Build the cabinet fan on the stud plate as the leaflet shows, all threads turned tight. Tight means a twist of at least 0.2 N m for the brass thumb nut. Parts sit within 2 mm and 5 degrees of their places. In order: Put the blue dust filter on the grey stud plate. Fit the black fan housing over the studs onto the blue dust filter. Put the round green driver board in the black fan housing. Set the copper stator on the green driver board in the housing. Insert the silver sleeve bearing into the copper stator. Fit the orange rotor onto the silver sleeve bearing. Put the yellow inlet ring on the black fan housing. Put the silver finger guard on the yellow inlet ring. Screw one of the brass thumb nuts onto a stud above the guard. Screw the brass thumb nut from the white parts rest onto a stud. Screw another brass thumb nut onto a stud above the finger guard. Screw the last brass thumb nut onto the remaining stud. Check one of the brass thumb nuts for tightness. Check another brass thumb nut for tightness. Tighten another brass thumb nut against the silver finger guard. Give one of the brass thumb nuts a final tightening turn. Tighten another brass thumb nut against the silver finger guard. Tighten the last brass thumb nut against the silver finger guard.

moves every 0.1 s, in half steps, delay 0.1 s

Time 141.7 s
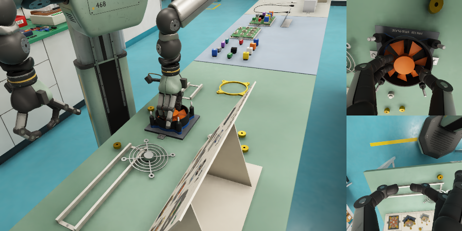C533 R408600398500600500547500588022t500479629i523602629m500519631r477601631e339515410 L490628459500600497546503589049t500534645i523468647m500467647r477407637e547523494

Lr500492493
hold
hold
L501484502
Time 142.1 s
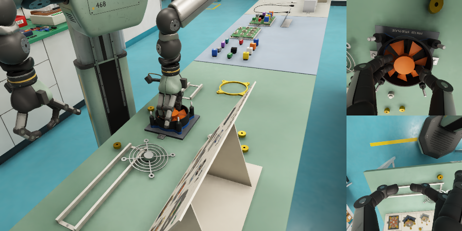C533 R408600398500600500547500588022t500479629i523602629m500519631r477601631e339515410 L490628459500600497546503589050t500535645i523467647m500467647r477399630e547523494

L501466502503500501500r500499499e497472499
L501448502
L499436503504500500500
L499448503
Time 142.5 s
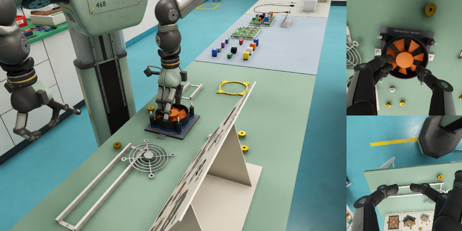C533 R408600398500600500547500588022t500479629i523602629m500519631r477601631e339515410 L490620459500600498546501589050t500535645i523467647m500467647r477398629e547518495

L501468502
L501486502
hold
hold
